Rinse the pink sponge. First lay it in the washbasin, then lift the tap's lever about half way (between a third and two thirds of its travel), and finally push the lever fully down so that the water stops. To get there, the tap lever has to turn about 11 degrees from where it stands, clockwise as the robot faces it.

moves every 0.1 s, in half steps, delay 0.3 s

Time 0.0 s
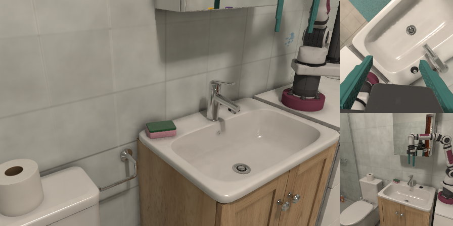C525 R591536474500600500401500515080

hold
R493508493500504502500
R483518483497510504500
R467534470495518505500
R451548455495526507500
R440560447494530511500
R432564444492534513500
R429568443490536512500
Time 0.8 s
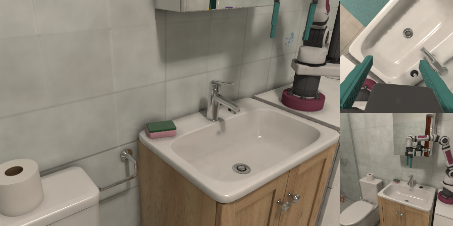C525 R584543467496600498404497528080

R428568447490536512500
R425568451489536514500
R422568456489536514500
R419568462489536514500
R418568468489536514500
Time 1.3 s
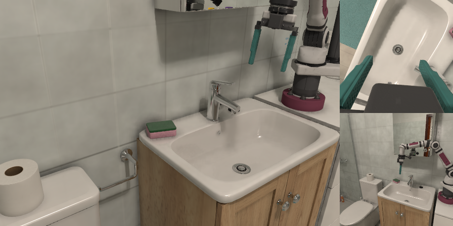C525 R565562453485599495419491558080

R417570474489536514500
R414570483489536514500
R410568493489536514500
R408566503491536515500
R408564517491534515500
